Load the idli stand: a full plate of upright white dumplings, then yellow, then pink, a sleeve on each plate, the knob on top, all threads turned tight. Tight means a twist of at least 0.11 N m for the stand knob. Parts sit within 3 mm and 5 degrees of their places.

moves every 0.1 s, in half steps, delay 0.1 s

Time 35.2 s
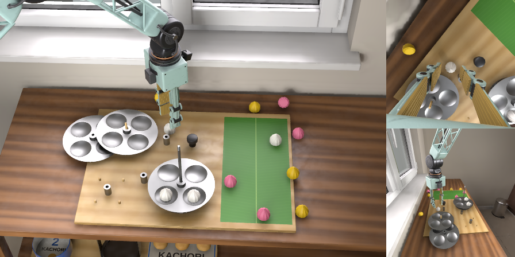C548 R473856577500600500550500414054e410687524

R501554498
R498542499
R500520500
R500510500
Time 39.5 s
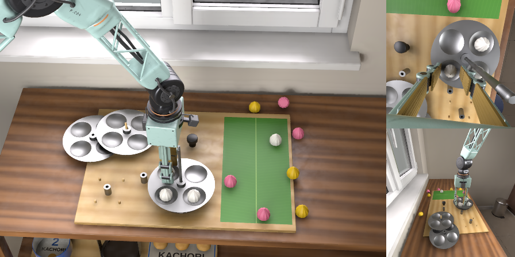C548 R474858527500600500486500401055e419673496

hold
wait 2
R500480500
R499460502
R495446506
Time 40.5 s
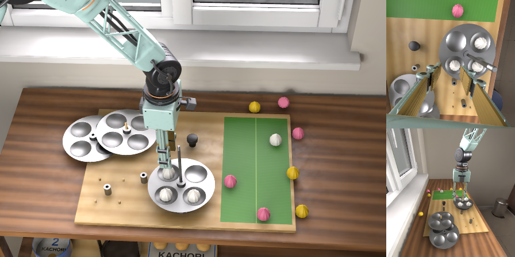C548 R474845532500600500485500401055e413666496

R559504544
R571512529
R568514516501498498500
R544510505
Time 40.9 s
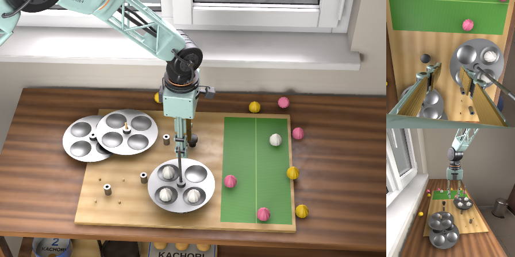C548 R487846540499600499486499401055e417674500

R516504502
hold
hold
B500499500
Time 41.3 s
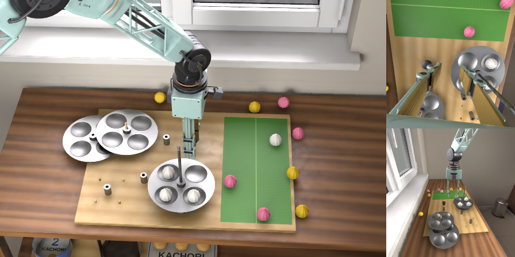C548 R490847541499600499486499401055e420677500

B500493500
B500482500
B501468500
B501457499
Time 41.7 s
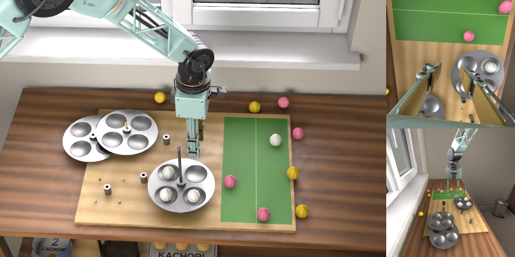C548 R495847540501600500486500401055e423677500

B500448499
B501443499
B501441500
B501443500
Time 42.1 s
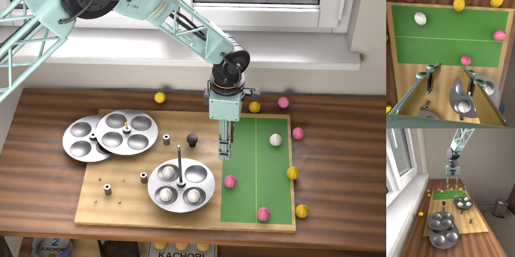C548 R518847539500600500486500401055e444676499

B501447500
B500455500
B500465500
B501477499
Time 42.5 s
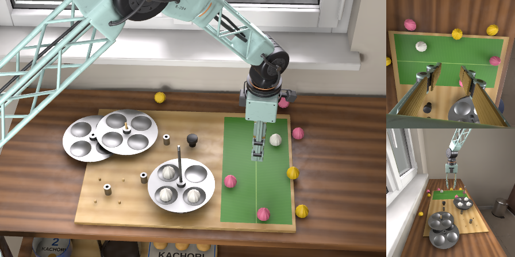C548 R540847537500600500486500401055e467677498

hold
hold
hold
hold
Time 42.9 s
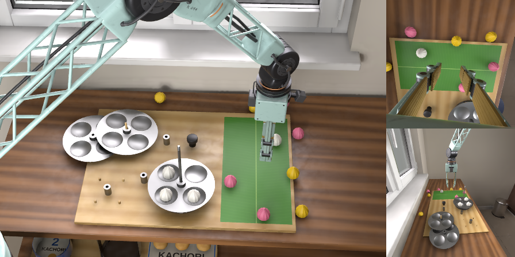C548 R544847537500600500486500401055e474677497

hold
hold
hold
R509502524
R519504549
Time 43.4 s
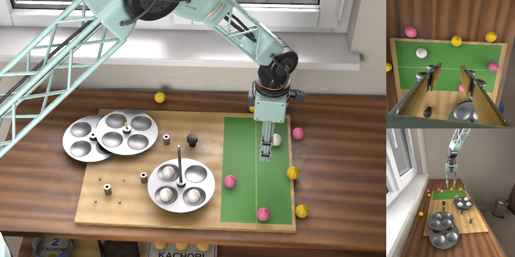C548 R544847537500600500486500401055e473677497

R526508569
R527514575
R529520574
R527528570
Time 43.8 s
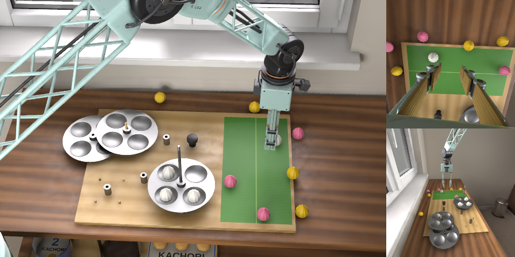C548 R549848550499600499486499401055e475685504

R521534558
R516536545
R509524524
hold
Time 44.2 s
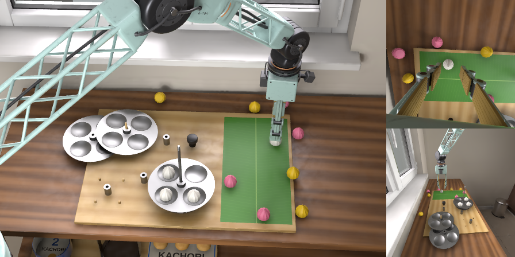C548 R554855563499600498486498401055e477698512

hold
R501500498
hold
hold
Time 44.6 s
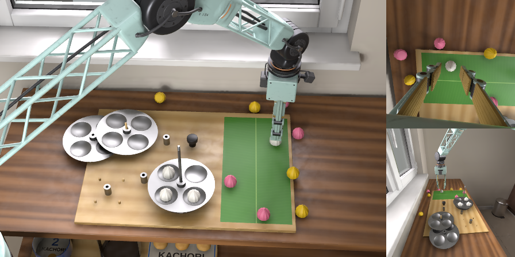C548 R554856564500600499486499401055e477698513

R498502499
hold
hold
hold
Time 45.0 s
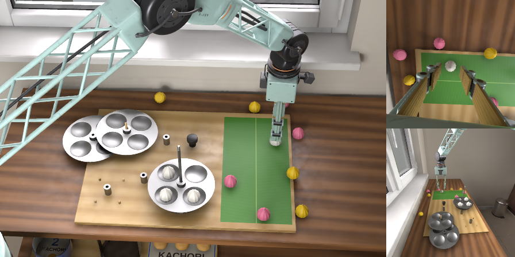C548 R554856564500600500486500401055e477698512

R500522500
R500546500500500500485
R500554500
R500540500
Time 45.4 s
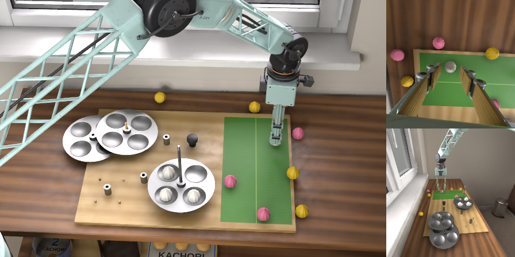C548 R554861564500600500486500401055e478702513

R500522500
hold
hold
hold
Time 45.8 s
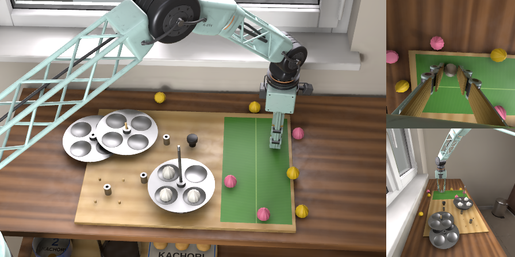C548 R554867564500600500486500401040e480706514

hold
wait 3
R500498500
hold
hold
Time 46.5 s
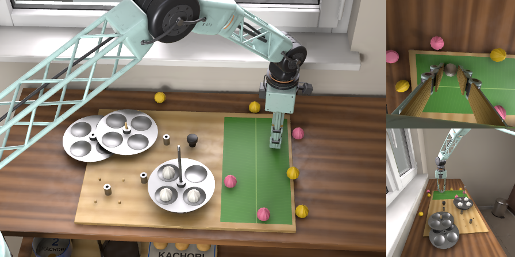C548 R554866564500600500486500401040e479705514

hold
R499500502500500500497
hold
R500500500
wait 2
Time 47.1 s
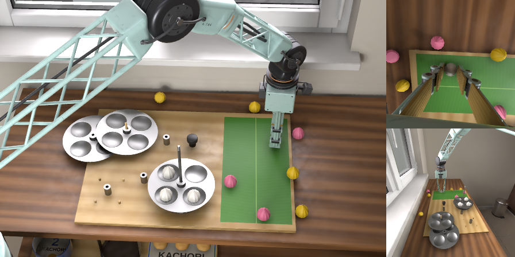C548 R554866564500600500486500401037e479705514

hold
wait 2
R500482500
R497462498
R483444490
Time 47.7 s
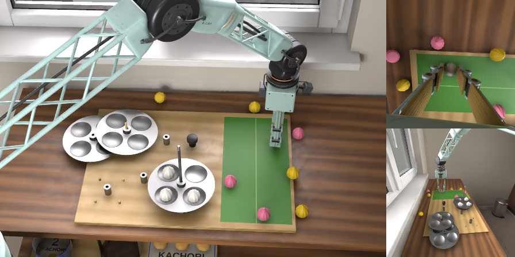C548 R554864564500600500486500401037e479704514

R464442478502496501500
R447440468
R437442458499494502500
R426454452499494502500
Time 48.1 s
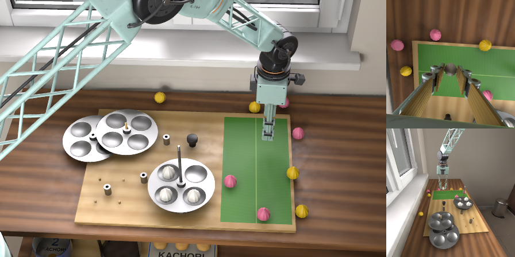C548 R545851559501600501488502401037e474689510

R417464448498492503500
R412476444498492503500
R407486443496492505500
R407494441496492505500
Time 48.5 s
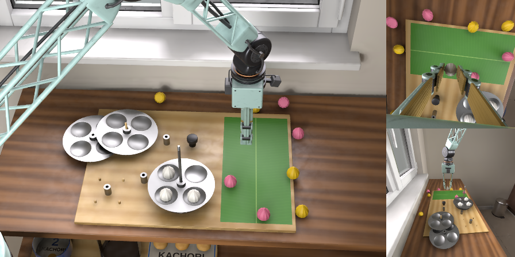C548 R527845547502600502494502400037e464671504

R409500442496494505500
R412510444496494505500
R417516448496492505500
R426522452496492505500
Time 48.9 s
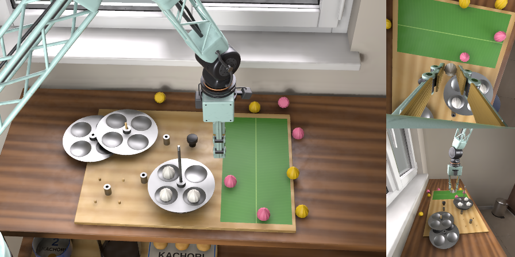C548 R508845535502600502499502400037e457660500

R434528458496494505500
R448534466498496503500
R461532476498496503500
R478520486
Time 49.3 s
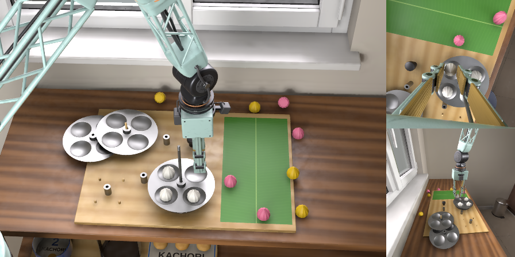C548 R495851527502600501503501400037e455658499

hold
hold
hold
hold
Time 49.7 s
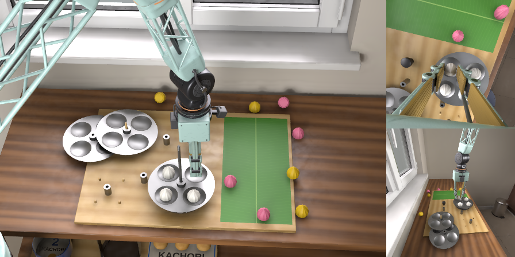C548 R493853526500600500504500400037e456659500

hold
R500516500
R498528499
R500528500
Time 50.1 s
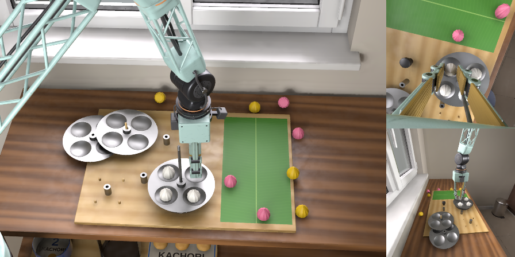C548 R493855526500600500504500400037e457660501

R498514499500500500517
hold
R500502500
hold
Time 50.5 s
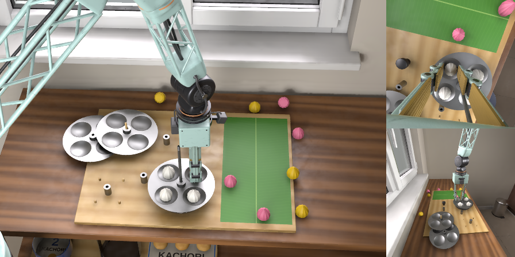C548 R493858526500600500504500400047e459663502

hold
hold
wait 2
R500480500
R502460501
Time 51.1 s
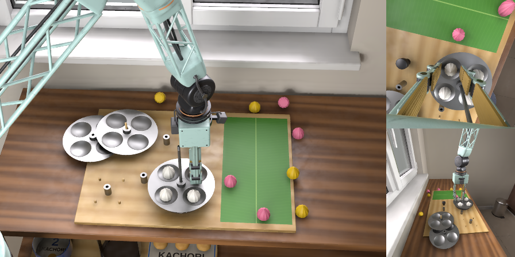C548 R493858526500600500504500400054e459663502

R506448505500504500500
R509450514500508500500
R504458535500510500500
R491466553500514500500
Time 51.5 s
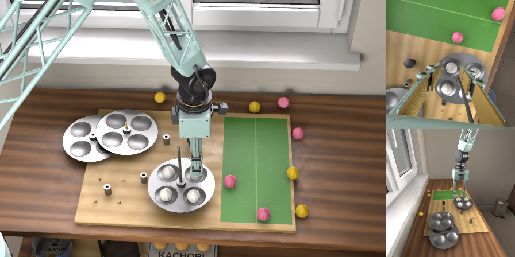C548 R494849527500600500501500400054e454656499

R466482552499516502500
R444492538499518502488
R423502520500520500500
R405510504503522500500
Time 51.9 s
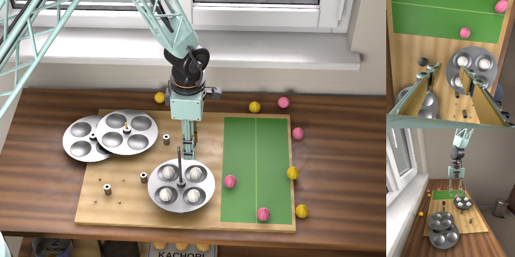C548 R488844537500600499489499401053e447653504

R397518488503520500500
R398526476502520501500
R407538471500518503500
R421544466499516504500
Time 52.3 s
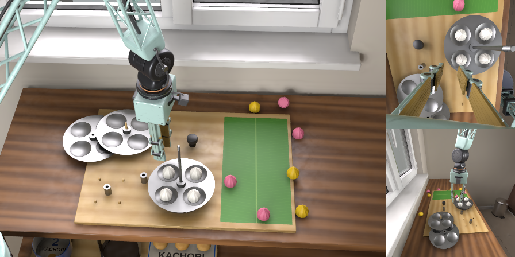C548 R467847536502600501474501404042e438651510

R444548465499514504500
R463546470499510504500
R482528481499506502500
R495508494499502502500
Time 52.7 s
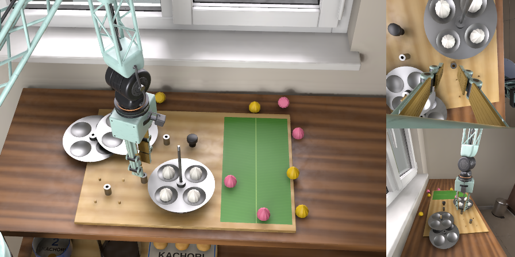C548 R453857529501600501464501407042e440656515

hold
hold
hold
R500500500
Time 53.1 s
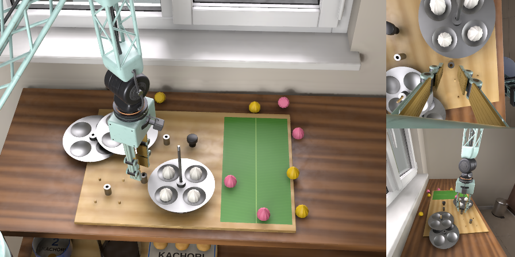C548 R453858528500600500463500407042e440657516

R501510498
R504526498
R507534498
R507530498
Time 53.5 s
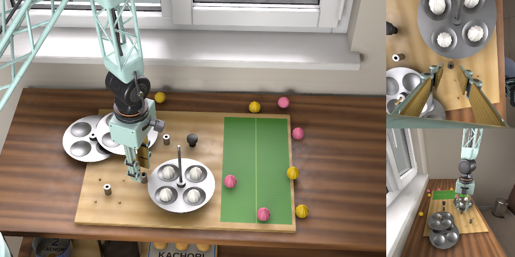C548 R453861528500600500463500407042e442659517

R507518498
R507512498
R505506496
hold
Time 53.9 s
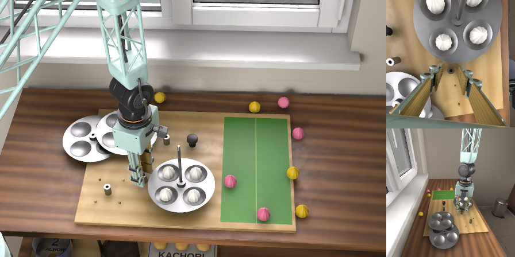C548 R455865527500600500463500407042e446663518

R500500500
R500500500500500500468
hold
R500500500
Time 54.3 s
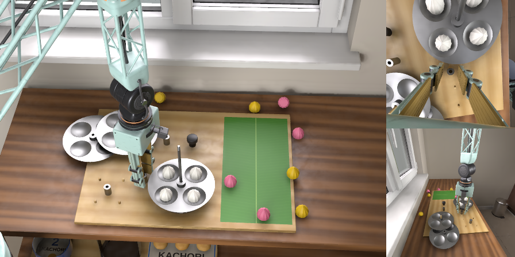C548 R455866527500600500463500407042e446664518

hold
hold
hold
hold
